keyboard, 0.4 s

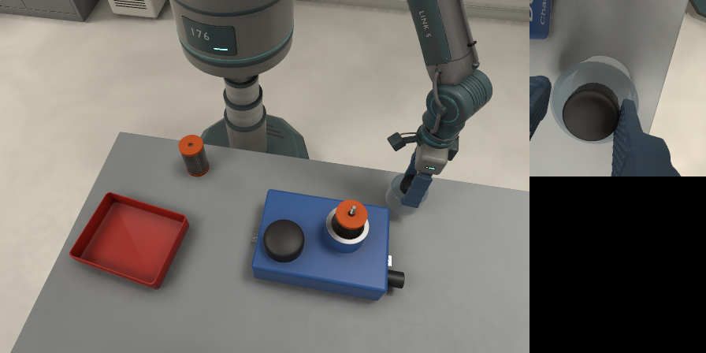R 304 722 435, 0 100 0, 28 0 96, 58. Base. Camera 790, -2 85 52, 100 3 0

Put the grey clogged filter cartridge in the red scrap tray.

> d2 r48 w8 e3 z20
